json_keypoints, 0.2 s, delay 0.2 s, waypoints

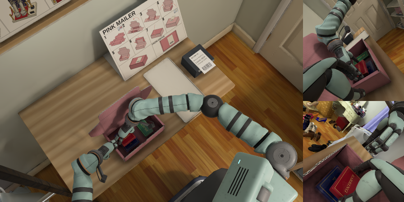R 555 127 915, -1 0 -100, 1 100 0, 65, tips 12 3 105, 18 81 107, 4 80 105. L 528 222 976, 3 -10 -99, -29 95 -10, 32, tips 13 -17 105, 18 -61 106, 4 -61 105. Base. Camera 217 257 2222, 28 -23 -93, -64 -77 0
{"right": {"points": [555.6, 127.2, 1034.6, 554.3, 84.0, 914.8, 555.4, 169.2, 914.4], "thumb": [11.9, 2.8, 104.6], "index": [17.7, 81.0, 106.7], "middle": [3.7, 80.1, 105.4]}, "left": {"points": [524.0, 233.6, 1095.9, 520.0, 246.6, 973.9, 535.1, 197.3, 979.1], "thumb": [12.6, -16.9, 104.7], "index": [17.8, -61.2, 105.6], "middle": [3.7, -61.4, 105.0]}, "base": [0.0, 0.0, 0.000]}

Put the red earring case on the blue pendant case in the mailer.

{"right": {"points": [554.6, 128.3, 1016.5, 554.0, 92.5, 896.6, 555.2, 162.9, 896.3], "thumb": [13.0, 22.0, 103.3], "index": [17.4, 72.5, 108.3], "middle": [3.3, 69.0, 104.8]}, "left": {"points": [524.0, 233.9, 1095.8, 519.9, 247.0, 973.8, 535.1, 197.5, 979.1], "thumb": [12.6, -16.6, 104.7], "index": [17.8, -61.3, 105.5], "middle": [3.8, -61.5, 104.9]}, "base": [0.1, -0.3, -0.001]}
